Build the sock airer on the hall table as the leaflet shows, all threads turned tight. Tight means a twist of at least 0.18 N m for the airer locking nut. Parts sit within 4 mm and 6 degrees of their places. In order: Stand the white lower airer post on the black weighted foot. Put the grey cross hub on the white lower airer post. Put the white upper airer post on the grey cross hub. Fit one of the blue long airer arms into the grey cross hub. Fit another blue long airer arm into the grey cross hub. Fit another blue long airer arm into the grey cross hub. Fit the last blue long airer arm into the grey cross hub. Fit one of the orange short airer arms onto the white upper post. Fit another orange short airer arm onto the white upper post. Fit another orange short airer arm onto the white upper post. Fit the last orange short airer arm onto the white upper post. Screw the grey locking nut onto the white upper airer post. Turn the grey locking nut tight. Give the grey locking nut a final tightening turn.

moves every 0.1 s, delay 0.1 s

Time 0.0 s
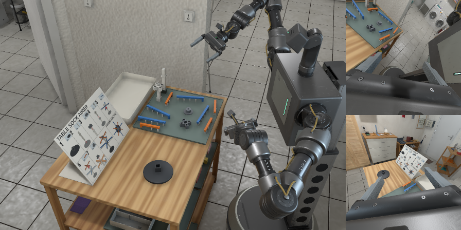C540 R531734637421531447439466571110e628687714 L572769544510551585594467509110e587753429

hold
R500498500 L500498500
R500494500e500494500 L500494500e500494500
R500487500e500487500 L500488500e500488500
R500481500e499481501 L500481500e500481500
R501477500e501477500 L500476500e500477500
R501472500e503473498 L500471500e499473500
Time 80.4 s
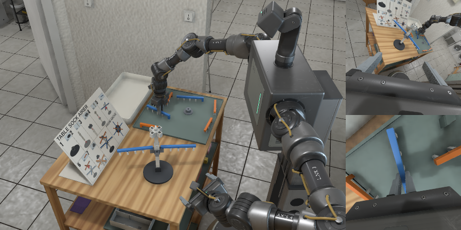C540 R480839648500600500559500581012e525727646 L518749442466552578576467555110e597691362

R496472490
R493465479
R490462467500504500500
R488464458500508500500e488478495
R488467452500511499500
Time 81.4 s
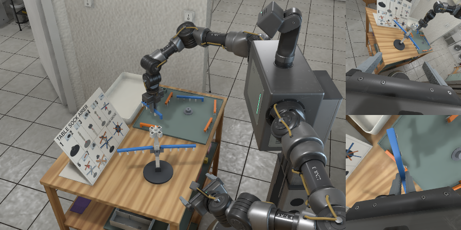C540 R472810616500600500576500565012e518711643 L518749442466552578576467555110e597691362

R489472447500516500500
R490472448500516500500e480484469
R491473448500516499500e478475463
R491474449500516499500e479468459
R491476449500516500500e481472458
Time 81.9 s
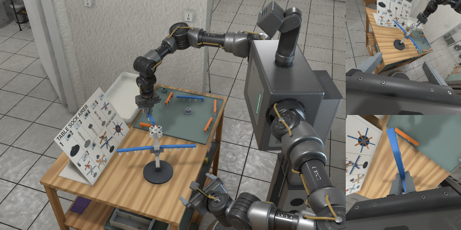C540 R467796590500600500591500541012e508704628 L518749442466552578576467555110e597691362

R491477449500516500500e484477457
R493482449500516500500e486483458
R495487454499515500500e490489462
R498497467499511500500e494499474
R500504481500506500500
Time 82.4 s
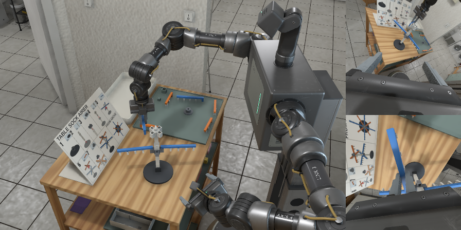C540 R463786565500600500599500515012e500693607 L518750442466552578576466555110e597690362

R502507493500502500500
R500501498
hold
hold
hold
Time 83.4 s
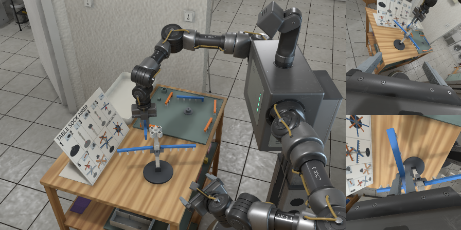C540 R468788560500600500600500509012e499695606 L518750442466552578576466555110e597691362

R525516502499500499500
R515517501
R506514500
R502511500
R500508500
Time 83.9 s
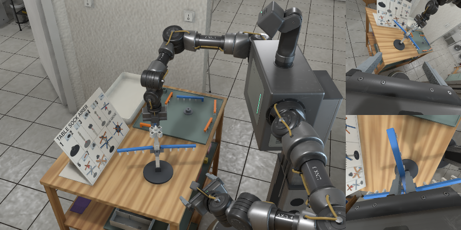C540 R478795561501600499600500508012e501700611 L518749442466552578576467555110e597691362

R500507500
R501507500
R501507500
R500507500
R499509500
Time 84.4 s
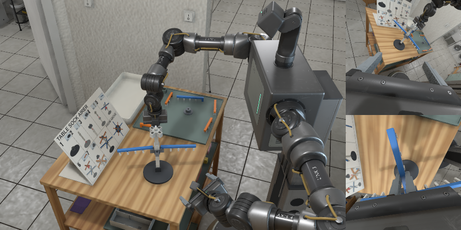C540 R478799561500600499600500508012e501703611 L518749442466552578576467555110e597691362

R500510500
R500508500
R500505500
R500502500
hold
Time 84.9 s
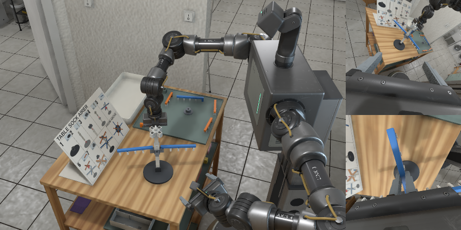C540 R478803561501600499600500508012e501706610 L518749442466552578576467555110e597691362

hold
hold
R500501500500500500526
hold
hold
hold
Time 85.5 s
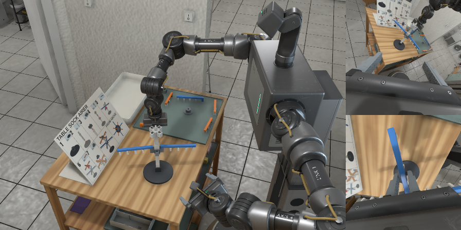C540 R478803560500600499600500508030e501706610 L518749442466552578576467555110e597691362

hold
hold
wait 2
R500493500
R501485502
R508476509500496500500
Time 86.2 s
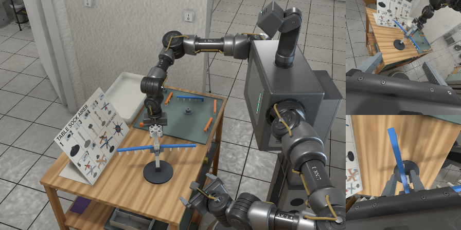C540 R478801560500600499600500508038e501706610 L518749442466552578576467555110e597691362

R518474519501491500500e506477523
R526479533500486500500e511480537
R530490544500482500500e518488546
R531502551500481500500e523497550
R528508553500481500500e525499548
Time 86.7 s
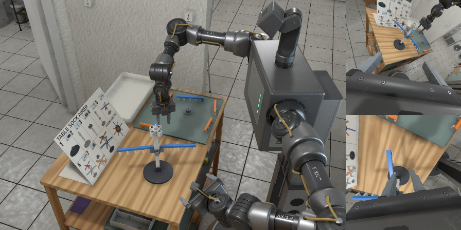C540 R488792575500600499596501529038e505697624 L518750442466551579576466555110e597691362

R526512553500481499500
R524512552500481499500
R524514553501482499500
R523514554501482500500
R523515553500482500500
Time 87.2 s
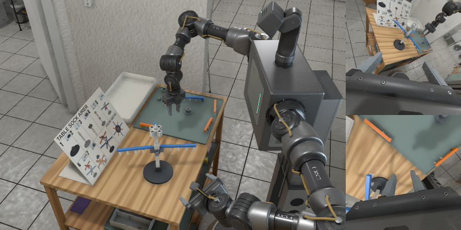C540 R501799601501600500581500558038e520699648 L518749442466552579576467555110e597691362

R523515553500482500500
R523516553500483500500e541504532
R521516552500483500500e541503529
R520516552500483500500e542502527
R520516552500483500500e545508525
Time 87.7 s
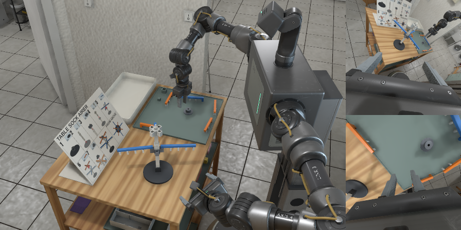C540 R512807628501600500560500580038e540701666 L518750442466552578576467555110e597691362

R519516553500484501500
R519517553501484501500
R518516552501484500500
R517516552500485500500
R515517551500486500500
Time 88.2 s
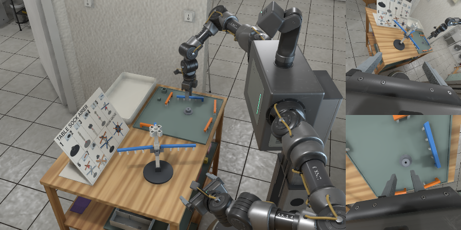C540 R521815654501600500535500593038e560704675 L518749442466552578576467555110e597691362

R514517550500486500500
R513516548500487500500
R511515545500489501500
R508512534501492501500
R505508523501494500500
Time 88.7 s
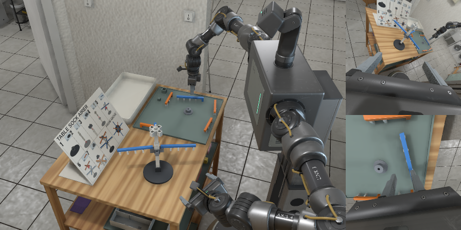C540 R528823678500600499515500599038e568706678 L518749442466552578576467555110e597691362

R502503510
hold
R500500500
hold
hold
R499504500
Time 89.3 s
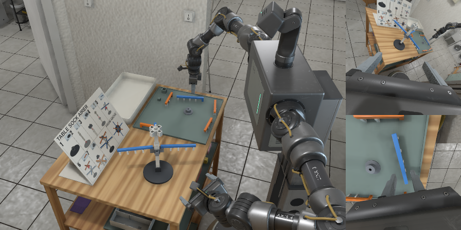C540 R529825682500600500511500599038e568707677 L518749442466552578576467555110e597691362

R499509499
R499517498
R499524498
R499526499e491519494
R500524500e493518494
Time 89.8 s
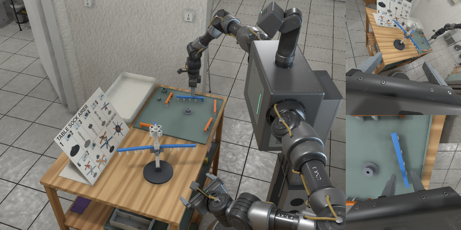C540 R528831682501600500511500599038e564711676 L518749442466552578576467555110e597691362

R501518500500501501500
R499512499
R500506500
hold
hold
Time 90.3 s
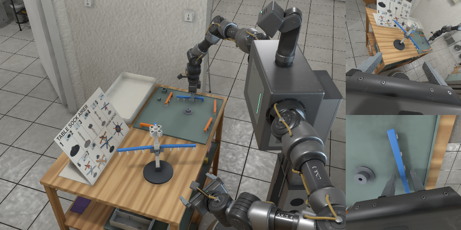C540 R528839682500600500512500599038e561717674 L518749442466552578576467555110e597691362

hold
R500500500500500500462
hold
hold
hold
hold
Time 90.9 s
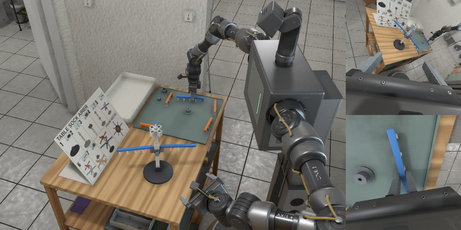C540 R528839682500600500512500599012e561717674 L518749442466552578576467555110e597691362

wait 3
R500493500
R499486498500499500500
R495477489500495500500
R491472478500491500500
R487470465500486500500
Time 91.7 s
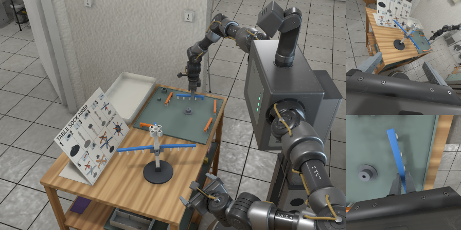C540 R527834680500600500509500600012e563714675 L518749442466552578576467555110e597691362

R487473456500483499500
R489476450500482499500
R492477448500482499500
R495478448499483500500e488492497
R497479447499483500500
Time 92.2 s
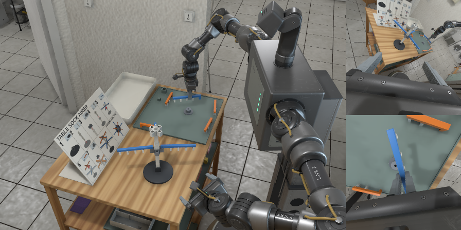C540 R522821659500600501482499598012e563708676 L518749442466552578576467555110e597691362

R498479447499483500500
R498480447500483499500
R498480447500483499500
R499481447500484499500
R500481447500484500500e462496480
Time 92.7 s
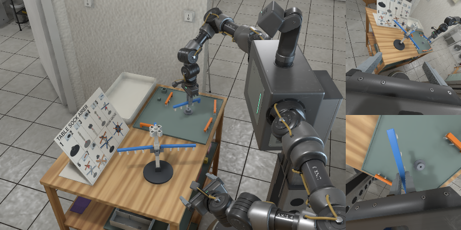C540 R521810632500600500453500588012e552706672 L518749442466552578576467555110e597691362

R499480447500484500500
R499480446499483500500
R500481447499483499500
R500481446500483499500
R499482447500484500500e453491455
